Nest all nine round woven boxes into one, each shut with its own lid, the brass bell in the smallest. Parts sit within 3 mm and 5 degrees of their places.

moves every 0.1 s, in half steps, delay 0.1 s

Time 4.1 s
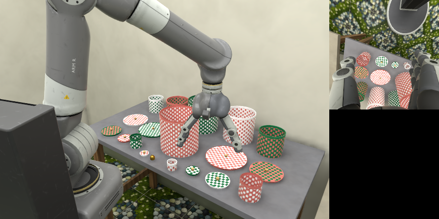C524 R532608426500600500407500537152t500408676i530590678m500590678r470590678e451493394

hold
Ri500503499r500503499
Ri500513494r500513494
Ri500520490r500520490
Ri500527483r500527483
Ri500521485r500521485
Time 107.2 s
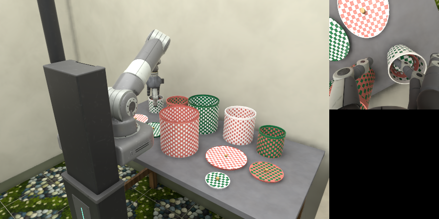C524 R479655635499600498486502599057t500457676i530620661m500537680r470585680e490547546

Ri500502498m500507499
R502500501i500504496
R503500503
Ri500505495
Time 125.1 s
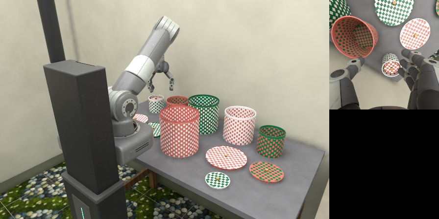C524 R491627621500600500401500515092t500436676i530551678m500551678r470550678e500529527

R528478425499534502500t500510500i500490500m500489500r500495500
R528478425500534500500t500511500i500495500m500495500r500495500
R528478425498536499500t500510500i500497500m500496500r500496500
R526480426497536501500t500511500i500498500
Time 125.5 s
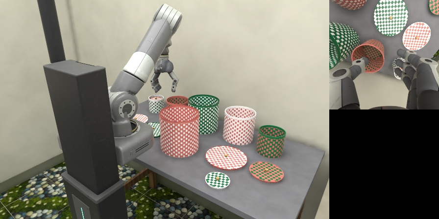C524 R498622604501600501409500541071t500448676i530542678m500542678r470542678e501517512

R528480427497536501500t500502500i500497500m500497500
R530480426497534501500t500510499i500493499m500493499r500494499e488464438
R528480425499534502500t500505500i500500499m500500499r500500499e484464438
R528480427499534502500t500510498i500497499m500497499r500496499e475464441
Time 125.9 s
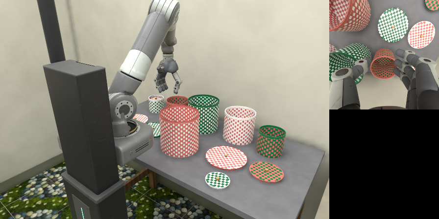C524 R504617588500600501424500565058t500456676i530537678m500537678r470538678e497508497

R528480427498536499500t500501500i500503500m500503500r500503500e467466445
R526482424498536499500r500502501
R528482425497534501500
R528482425497534501500
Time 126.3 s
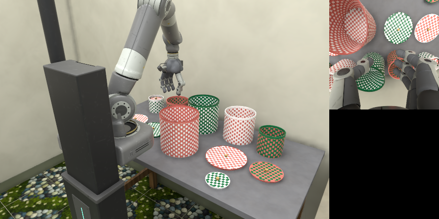C524 R509614573500600501441500581058t500458675i530540678m500539678r470540678e491502487

R528484427497536501500
R528484427500536500500
R528484427500536500500
R528484425497534501500
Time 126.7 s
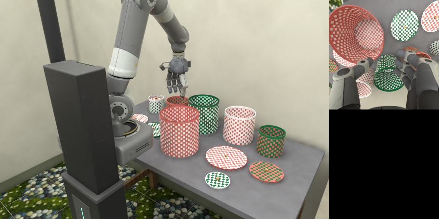C524 R516610556500600501466499594059t500458676i530540678m500540678r470540678e478496478

R525492435497530501500
R518504449498526499500
R511516466498518499500
R505522485
